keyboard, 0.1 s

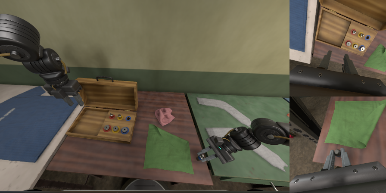R 302 583 136, -62 77 -16, -25 0 97, 20. L -330 349 304, 0 100 0, 100 0 0, 40. Base. Head 0 45. Camera 632, 0 71 71, 100 0 0

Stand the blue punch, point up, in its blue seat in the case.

R> a3 r8 w2 x5
